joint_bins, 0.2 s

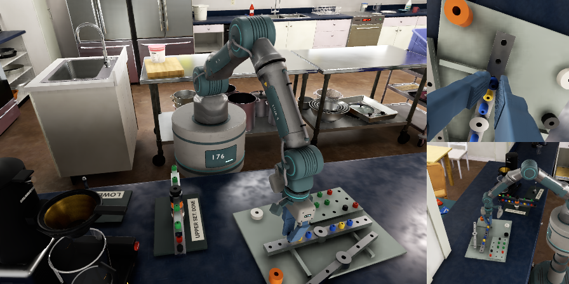R joints -1 50 86 0 44 -86, 657 15 68, 0 0 -100, -100 5 0, 13. Torso joints 316. Base. Camera 1120 -377 720, -81 29 -52, 34 94 -1

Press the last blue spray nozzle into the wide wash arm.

128 132 128 128 125 128 0 128 128 128 128
